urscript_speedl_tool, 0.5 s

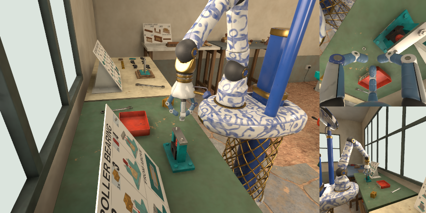R 93 383 658, 0 100 -1, -89 0 -46, 25, tips 0 -20 132, 17 10 133, -18 10 133. Base. Camera 508, 1 46 89, 100 -2 0

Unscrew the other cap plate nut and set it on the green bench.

speedl(in_tool([0.104, 0.052, -0.026, 0.01, 0.00, 1.77]), a=5)
rq_move(211)
set_thumb([0.000, 0.000, 0.000])
set_index([0.000, 0.000, 0.000])
set_middle([0.000, 0.000, 0.000])
set_base([0.000, 0.000, 0.000])
